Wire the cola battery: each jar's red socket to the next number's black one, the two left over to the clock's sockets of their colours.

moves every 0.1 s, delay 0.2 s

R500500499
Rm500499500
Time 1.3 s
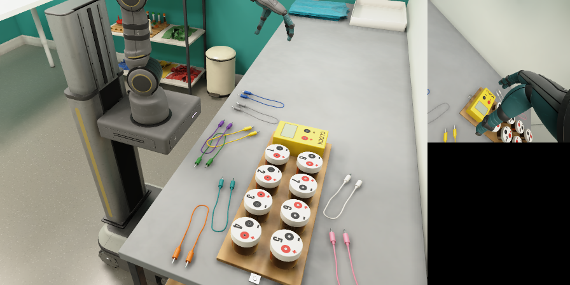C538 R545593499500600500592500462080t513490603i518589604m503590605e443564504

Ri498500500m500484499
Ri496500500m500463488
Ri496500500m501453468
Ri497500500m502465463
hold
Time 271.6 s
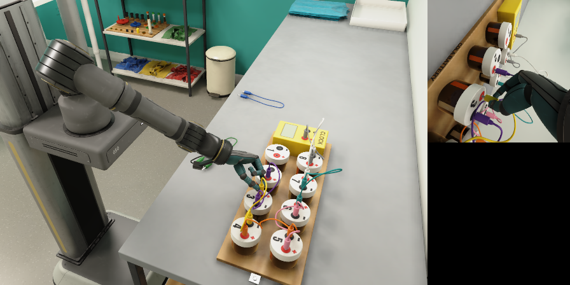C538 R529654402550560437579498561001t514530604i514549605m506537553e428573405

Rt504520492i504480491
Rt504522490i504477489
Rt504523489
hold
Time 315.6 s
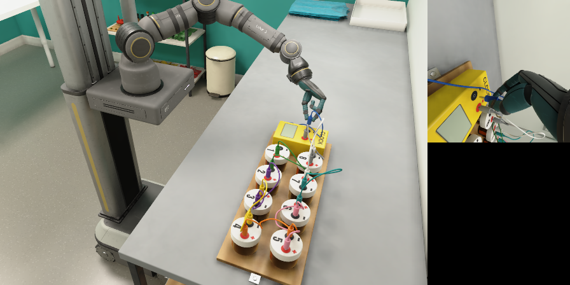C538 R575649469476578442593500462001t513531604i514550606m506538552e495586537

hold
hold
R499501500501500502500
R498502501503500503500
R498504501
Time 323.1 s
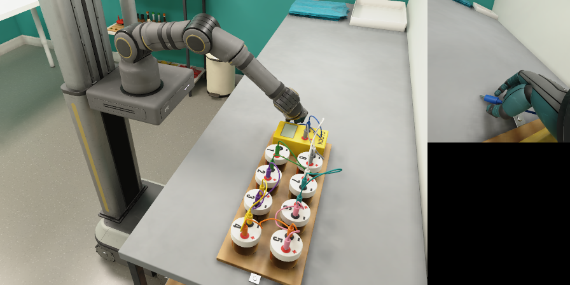C538 R569675496484594532590500544013t512521604i513557605m505536563e492586481

Rt500505500i500494500
hold
Ri500494500
Rt500504500i500494500
Rt500504500i501494500
Rt500504500i501494500
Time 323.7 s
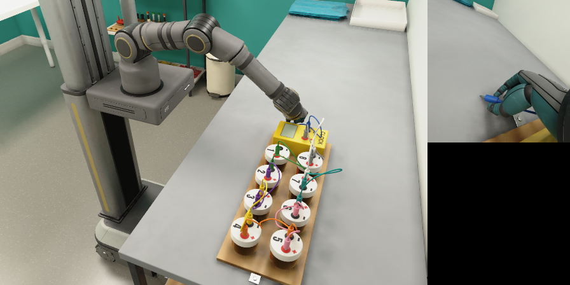C538 R569675496484594532590500544006t513526604i513552606m505536563e492586481

Rt501503499i501495498
Rt501509497i502490496m500500498
Rt502515494i503485493m500500497
Ri502486494
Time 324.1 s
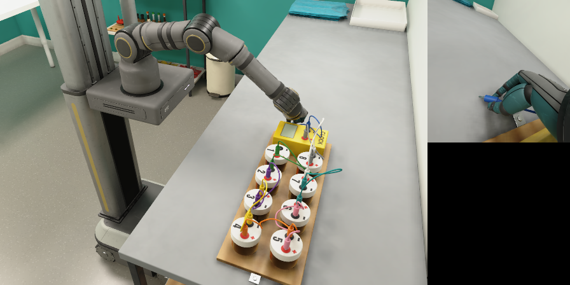C538 R569675496484594532590500544003t513527605i513548606m505536563e492586481

Rt502515495i502485494m500500497
Rm500500497
Rt501510497i501490497
Rt501506499i499494498m500500497
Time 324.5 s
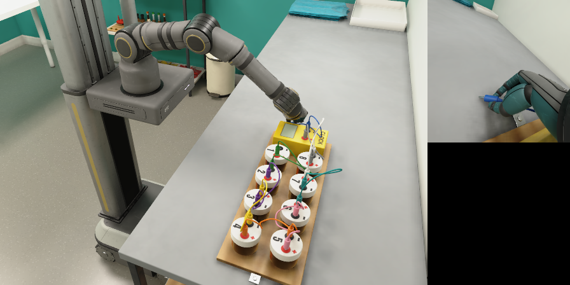C538 R569675496484594532590500544001t513528604i514547605m505536559e492586481

R500498499
R500495499t502507498m500500498
R500490499499500499500m500501498
R499483498498500499500
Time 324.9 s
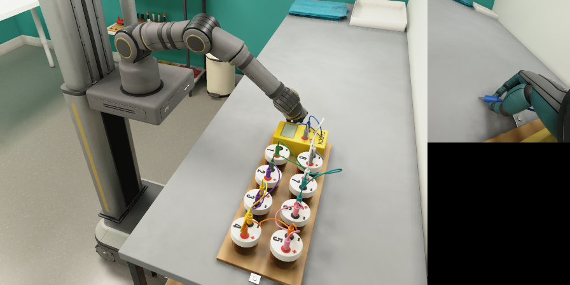C538 R569675496484594532590500544002t512527604i514547606m506536556e492586481

R498482497
R498486498498500499500
hold
hold
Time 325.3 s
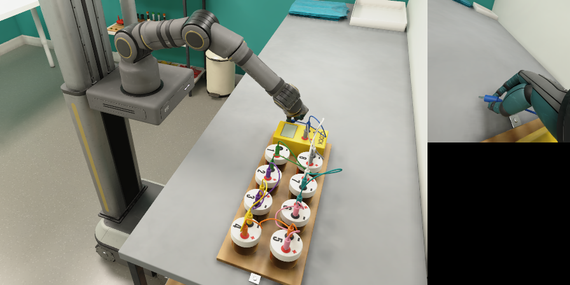C538 R569671496485594530590500544002t513528604i514548606m506537554e491583482

hold
hold
R497486493496501498500
R494472487491501495500
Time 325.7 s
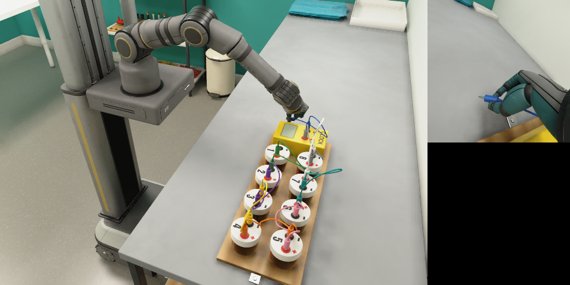C538 R569669496486595529590500544002t513528604i514548606m506537554e491581482

R490457478485501492500e478453509
R487450472481501490500t503508498
R484446467477501489500t503510497i501491497
R483446463475501488500t503511497i502490496m500500499
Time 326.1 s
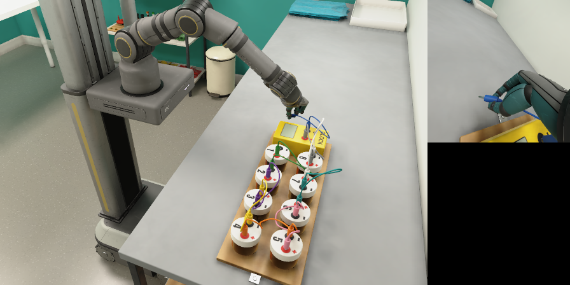C538 R568661492491598520590500543002t513528604i514548606m506537554e487574482

R482448460474501488500t502512496i502488495
R481453458473502488500t501514496i502487495
R479461454472502487500t502515495i502486495
R478469451470502486500
